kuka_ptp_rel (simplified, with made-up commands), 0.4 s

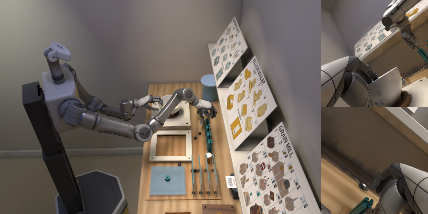R joints 54 25 -21 70 9 -81 46, 853 -302 172, 12 -5 -99, 91 -38 14, 44, tips 14 21 134, 26 81 135, 7 81 135, -11 43 71. L joints 18 13 -48 102 -54 -47 75, 635 -8 110, 77 -17 -62, -62 7 -79, 40, tips 14 -23 134, 26 -79 135, 7 -79 135, -11 -43 71. Torso joints 771. Base. Camera 139 -1576 1432, 24 74 -63, 93 -35 -6

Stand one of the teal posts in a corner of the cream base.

R: PTP_REL {A1 -1.84, A2 -0.84, A3 -0.89, A4 -1.55, A5 -1.82, A6 2.95, A7 1.43}
R: GRIP(43.9)
L: PTP_REL {A1 1.70, A2 0.49, A3 -1.04, A4 12.41, A5 11.59, A6 -12.21, A7 -13.00}
L: GRIP(40.0)
